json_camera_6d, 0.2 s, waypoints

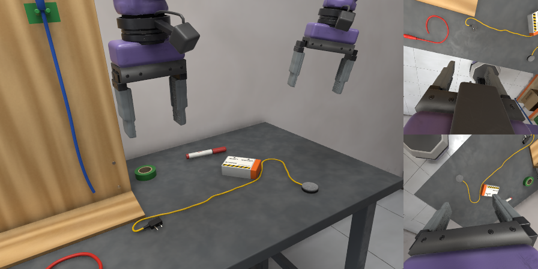R 253 -113 637, -15 91 38, -99 -14 -4, 94. L -72 -21 444, 3 90 44, 86 -25 44, 72. Camera 417, -8 -92 -38
{"right": {"position": [0.253, -0.113, 0.637], "rotation": [-0.018, 0.384, -0.923, -0.989, -0.142, -0.040], "gripper": 0.094}, "left": {"position": [-0.072, -0.021, 0.444], "rotation": [-0.503, -0.369, 0.781, 0.864, -0.247, 0.439], "gripper": 0.072}}

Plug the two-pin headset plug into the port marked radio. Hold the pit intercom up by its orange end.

{"right": {"position": [0.242, -0.089, 0.658], "rotation": [-0.351, 0.318, -0.881, -0.889, -0.408, 0.207], "gripper": 0.094}, "left": {"position": [-0.077, 0.008, 0.473], "rotation": [-0.526, -0.426, 0.736, 0.850, -0.251, 0.462], "gripper": 0.068}}
